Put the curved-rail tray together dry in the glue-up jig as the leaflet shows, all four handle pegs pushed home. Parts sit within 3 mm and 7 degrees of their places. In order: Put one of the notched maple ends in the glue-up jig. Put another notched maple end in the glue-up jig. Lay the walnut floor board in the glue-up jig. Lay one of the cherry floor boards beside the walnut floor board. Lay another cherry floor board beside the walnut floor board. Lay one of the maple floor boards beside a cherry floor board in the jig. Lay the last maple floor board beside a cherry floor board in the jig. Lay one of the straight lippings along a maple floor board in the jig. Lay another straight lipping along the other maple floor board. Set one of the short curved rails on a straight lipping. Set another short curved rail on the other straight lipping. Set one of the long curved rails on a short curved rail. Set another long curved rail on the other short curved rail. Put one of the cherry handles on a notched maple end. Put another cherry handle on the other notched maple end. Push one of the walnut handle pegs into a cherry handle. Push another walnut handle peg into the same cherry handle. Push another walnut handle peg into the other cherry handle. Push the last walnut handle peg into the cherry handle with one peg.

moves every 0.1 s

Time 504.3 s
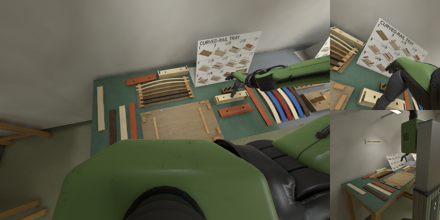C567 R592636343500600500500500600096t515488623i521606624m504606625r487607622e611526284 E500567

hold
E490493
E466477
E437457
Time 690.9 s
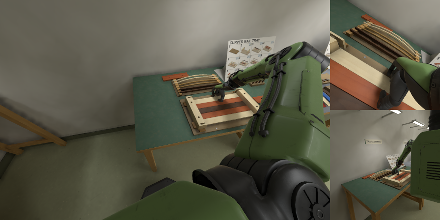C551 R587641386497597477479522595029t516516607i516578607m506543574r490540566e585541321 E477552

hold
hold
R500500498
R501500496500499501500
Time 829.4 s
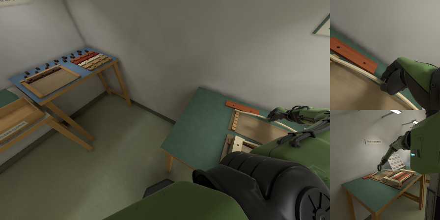C551 R669650351503600505552494585003t515539624i524557625m506557625r490538559e614563285 E477552

R499478499e500478500
R499482499e500481500
R500490499e500489500
R500497500
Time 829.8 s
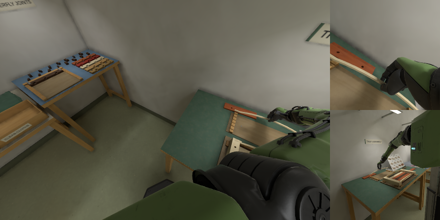C551 R669650351503600505552494585003t515539624i524557625m506557625r490538559e614562285 E477551

hold
hold
hold
R489499510500498500500
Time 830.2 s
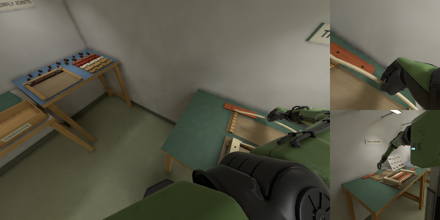C551 R669650351503600505552494585003t515539624i524557625m506557625r490538559e614562285 E477552

R477498522501496500500
R468498530501494500500
R462497533501493500500
R459496532501493501500
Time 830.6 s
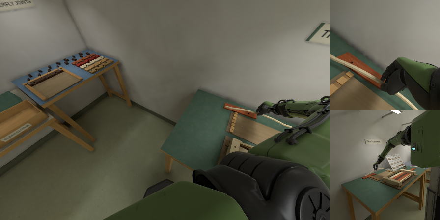C551 R654650364502600507544493590003t515539624i524557625m506557625r490538559e612559291 E477552

R457496530501493501500
R456496528501493501500
R455496527501493501500
R453495525501492500500
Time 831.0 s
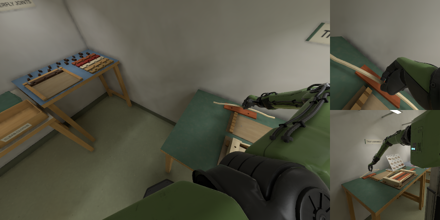C551 R635648376500600508534492594003t515539624i524557625m506557625r490538559e608554298 E477552

R452495522501492500500
R452495519501492501500
R451494517501492501500
R450494514501492500500
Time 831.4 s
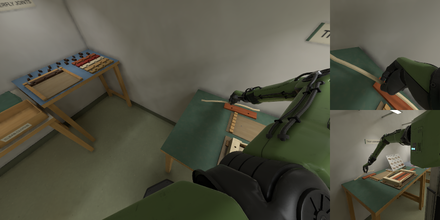C551 R614646384499600509522491597003t515539624i524557625m506557625r490538559e603549305 E477552

R449495512500492500500
R448495509500492500500
R448495506500492500500
R447494502500491500500
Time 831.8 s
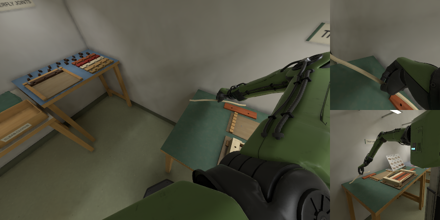C551 R592644388498600509511491599003t515539624i524557625m506557625r490538559e596543312 E477552

R447494499500491500500
R448494496499491500500
R448494494499491500500
R449494490499491500500
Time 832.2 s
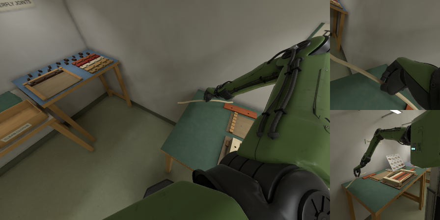C551 R572642386498600508499492600003t515539624i524557625m506557625r490538559e588537318 E477552

R449494487499491499500
R451494483499491499500
R454494480499491499500
R466495483499493499500
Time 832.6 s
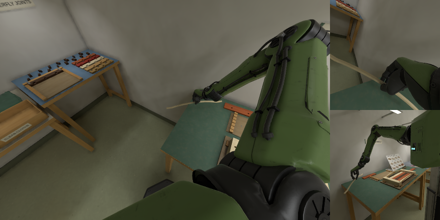C551 R549640378499600506484493598003t515539624i524557625m506557625r490538559e579531323 E477552

R479497489499496500500
R491498495500498500500
R497499498
hold
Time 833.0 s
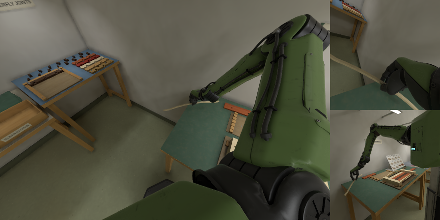C551 R545640376499600506481494598003t515539624i524557625m506557625r490538559e576529324 E477552

hold
B500500497
B500500489
B500500476
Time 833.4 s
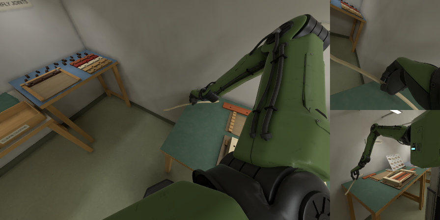C551 R545639376499600506481494598003t515539624i524557625m506557625r490538559e576529324 E477552

R502500499 B500500462
B500500451
R502500499 B500500442
B500500434
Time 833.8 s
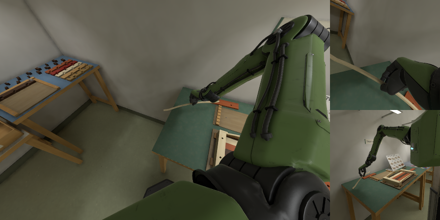C551 R545640376499600506481494598003t515539624i524557625m506557625r490538559e574529326 E477552

B500500427
B500500424
R501499499 B500500423
B500500424
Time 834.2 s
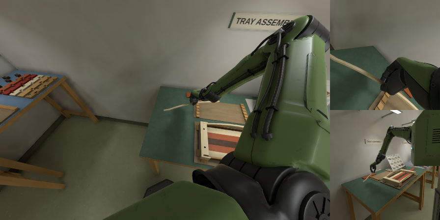C551 R546640376499600506481494598003t515539624i524557625m506557625r490538559e574529326 E477552

B500500427
R499500500 B500500432
B500500439
B500500448
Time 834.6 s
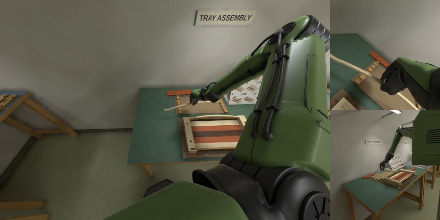C551 R546640376499600506481494598003t515539624i524557625m506557625r490538559e575529325 E477552

B500500459
R498500500 B500500472
B500500485
R497500501 B497500495
